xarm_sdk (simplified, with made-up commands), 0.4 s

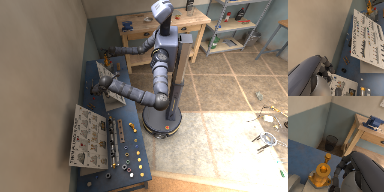R 668 -270 919, 32 1 -95, 23 -97 7, 0, tips 18 35 106, 19 55 108, 7 45 63, -10 43 56, -22 42 51. L 420 460 1153, 0 0 -100, -88 48 0, 23, tips 17 -21 106, 16 -73 108, 6 -44 74, -10 -40 66, -21 -39 60. Base. Camera 44 1008 1860, 12 -62 -77, -99 -14 -4
right.set_servo_cartesian([667.9, -269.9, 918.9, 175.7, -18.2, 14.8])
right.set_gripper_position(0)
right.move_thumb(18.1, 35.3, 105.7)
right.move_index(19.1, 55.2, 107.8)
right.move_middle(6.8, 44.6, 62.8)
right.move_ring(-10.0, 43.1, 56.3)
right.move_little(-22.0, 41.9, 51.2)
left.set_servo_cartesian([419.7, 460.4, 1153.1, -179.8, 0.0, -118.4])
left.set_gripper_position(202)
left.move_thumb(16.8, -20.6, 106.3)
left.move_index(16.4, -73.2, 107.9)
left.move_middle(6.4, -43.7, 73.8)
left.move_ring(-9.8, -40.4, 66.0)
left.move_little(-21.1, -38.8, 59.9)
base.move(0.0, 0.0, 0.0)

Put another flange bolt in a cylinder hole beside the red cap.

right.set_servo_cartesian([675.1, -266.0, 913.5, 175.7, -18.1, 10.7])
right.set_gripper_position(4)
right.move_thumb(18.1, 38.3, 104.4)
right.move_index(19.1, 51.7, 105.7)
right.move_middle(6.8, 44.6, 64.2)
right.move_ring(-10.0, 42.5, 57.6)
right.move_little(-21.0, 41.0, 52.6)
left.set_servo_cartesian([419.3, 459.8, 1153.3, -179.8, 0.0, -118.4])
left.set_gripper_position(203)
left.move_thumb(16.9, -20.7, 106.3)
left.move_index(16.3, -72.7, 107.6)
left.move_ring(-9.8, -40.4, 65.7)
left.move_little(-20.9, -38.7, 59.9)
